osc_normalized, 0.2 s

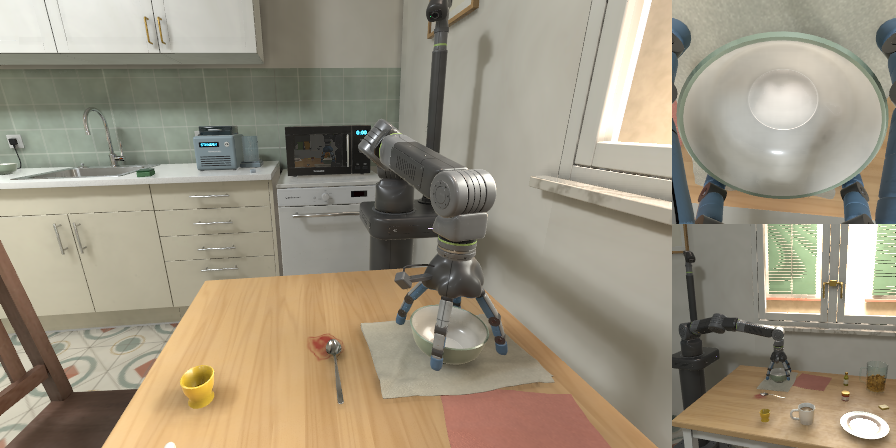R 675 -84 44, 0 0 -100, -82 58 0, 150, tips 0 -86 146, 86 0 147, 0 86 147, -86 0 147. Camera 1134 -324 401, -95 9 -30, 10 99 -2

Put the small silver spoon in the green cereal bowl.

[0.000, 0.000, 0.133, 0.000, 0.000, 0.000, -1.00, 0.000, 0.000, 0.000, 0.000, 0.000, 0.000, 0.000, 0.000, 0.000, 0.000, 0.000, 0.000]
